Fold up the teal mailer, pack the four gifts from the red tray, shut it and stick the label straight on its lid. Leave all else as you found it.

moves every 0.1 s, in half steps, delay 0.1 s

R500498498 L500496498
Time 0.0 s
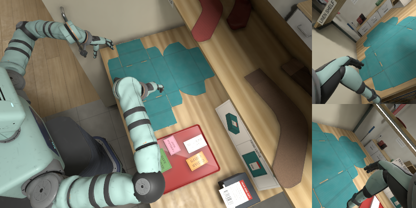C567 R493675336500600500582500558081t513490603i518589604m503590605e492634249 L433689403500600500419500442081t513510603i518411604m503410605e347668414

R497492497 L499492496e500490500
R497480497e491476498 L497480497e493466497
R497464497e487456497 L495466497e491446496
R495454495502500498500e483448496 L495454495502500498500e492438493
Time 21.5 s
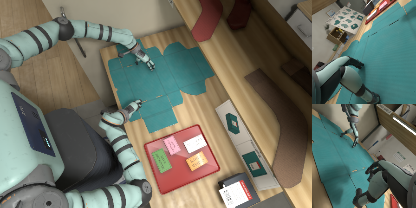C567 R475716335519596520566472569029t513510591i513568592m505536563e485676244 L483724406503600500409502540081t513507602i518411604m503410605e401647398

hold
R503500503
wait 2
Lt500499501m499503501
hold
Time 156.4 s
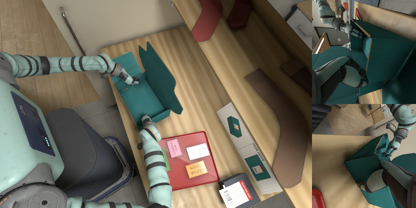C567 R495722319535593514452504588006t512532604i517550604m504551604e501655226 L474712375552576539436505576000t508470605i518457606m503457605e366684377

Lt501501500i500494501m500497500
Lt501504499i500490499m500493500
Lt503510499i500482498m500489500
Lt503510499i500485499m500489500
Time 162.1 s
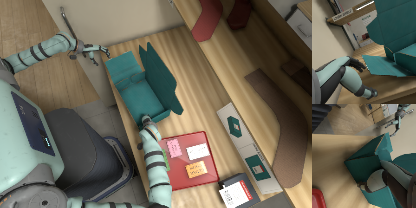C567 R495722319535593514452504588006t512532604i517550604m504551604e501655226 L429701399537590476419519444060t512497604i518425606m503425605e328678368

L499540496
L507524484498498498500
L516500470495500497500
L522478458495500497500e511514485
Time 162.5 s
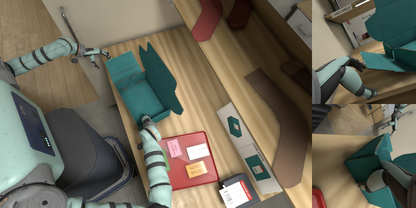C567 R495722319535593514452504588006t512532604i517550604m504551604e501655226 L430707398538589476420519443060t512497604i518425606m503425605e329680364

L528466451495500497500e515516486
L532466448e520516489
L532470448498500498500e524518489
L533474448500500500500e530522485
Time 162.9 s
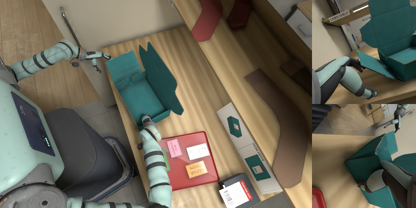C567 R495722319535593514452504588006t512532604i517550604m504551604e501655226 L435701388540587473420519443060t512497604i518425605m503425605e332683361

L537480447502500502500i500499500
L541486446504500501500
L539490446504500501500
L531492454
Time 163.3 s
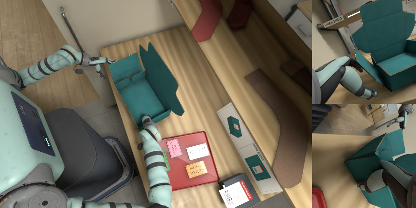C567 R495722319535593514452504588006t512532604i517550604m504551604e501655226 L443697376540588475421520442060t512497604i517424605m503425605e339689357

L525494466502502502500
L518496478506510499500i501500499
L513498487509520494500
L513502493510528492500
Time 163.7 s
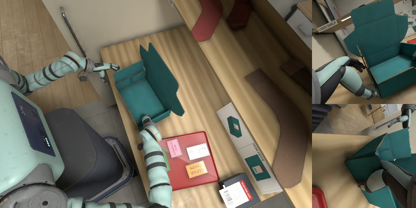C567 R495722319535593515452504588006t512532604i517550604m504551604e501655226 L448696368540589476419522445060t512497604i517424605m503425605e345692355

L511504495510532492500i501500500
L509504496512532489500
L511506495512534489500e491476541
L513508495512534489500i501500501
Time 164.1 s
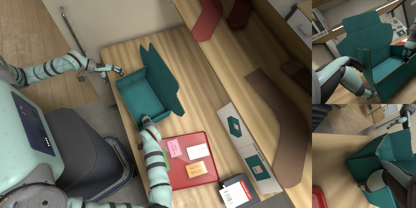C567 R495722319535593515452504588006t512532604i517550604m504551604e501655226 L450697367541588475411532467060t512497604i517425605m503425605e342687363

L513510495513532487500i502499501
L513514495513532487500
L514514497513532487500
L514514499513532487500i502499500
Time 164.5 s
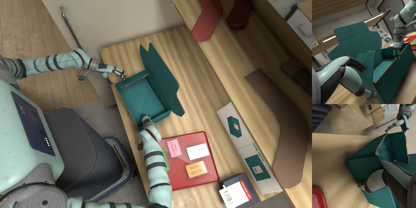C567 R495722319535593515452504588006t512532604i517550604m504551604e501655226 L452699367543587474410543493060t512497604i517425605m503425605e341681372

L514514499516532488500e516480535
L515514501518530490500i502500500
L515512501521530493500
L513510501521530495500
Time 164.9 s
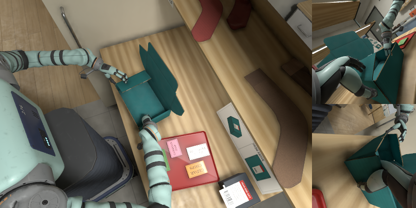C567 R495722319535593514453505588006t512531604i517549604m504551604e501655226 L455702367545585474416551519061t512497604i518424605m503425605e344677380

L513510501521530495500
L515510501524530497500i500501500m501499500
L515510501524530499500i499501500
L513510503525528501500
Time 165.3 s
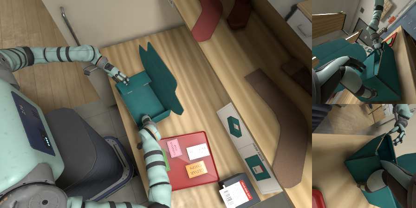C567 R495722319535593513453506588006t512531604i517549604m504551604e501655226 L457705368543587478425549545060t512497604i519424605m503425605e350675384

L513508505525528501500
L515508505523528501500i499501500
L515508503523528501500
L516508500523528503500
